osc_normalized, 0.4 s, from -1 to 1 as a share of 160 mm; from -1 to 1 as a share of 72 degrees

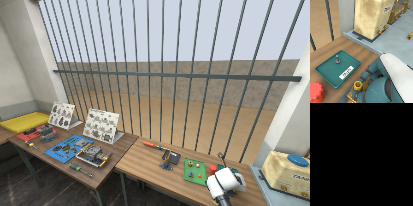R 472 -475 95, 49 -6 -87, -13 -99 0, 5, tips 15 31 125, 16 58 126, 6 44 74, -10 40 66, -21 39 59. Base. Camera 87 -11 735, 94 -7 -35, -7 -100 0

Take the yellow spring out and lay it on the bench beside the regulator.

[0.003, 0.000, 0.095, 0.000, 0.000, 0.000, 1.00, 0.005, 0.040, -0.011, 0.004, -0.039, -0.008, 0.000, 0.001, -0.025, 0.000, 0.000, -0.022, 0.005, 0.000, -0.015, 0.000, 0.000, 0.000]
